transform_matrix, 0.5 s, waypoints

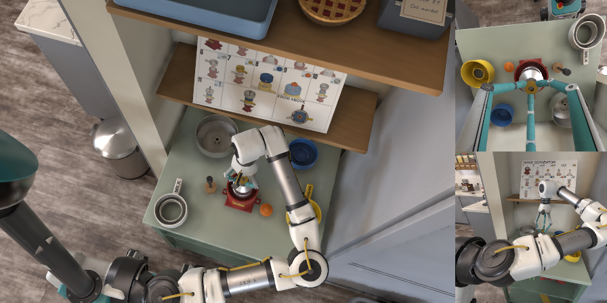R 490 -335 222, -1 0 -100, 63 78 -1, 23, tips 0 -17 199, 15 9 199, -16 8 198. Base. Camera 84 -379 1474, 37 9 -93, 23 -97 0
matrix: -0.779 0.627 -0.006 0.490 0.627 0.779 -0.002 -0.335 0.003 -0.005 -1.000 0.222; gripper: 0.023; thumb: 0.000 -0.017 0.199; index: 0.015 0.009 0.199; middle: -0.016 0.008 0.198
base: 0.000 0.000 0.000

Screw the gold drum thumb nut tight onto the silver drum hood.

matrix: -0.994 0.108 0.001 0.491 0.108 0.994 0.003 -0.336 -0.001 0.003 -1.000 0.222; gripper: 0.030; thumb: 0.000 -0.021 0.199; index: 0.018 0.011 0.199; middle: -0.020 0.011 0.199
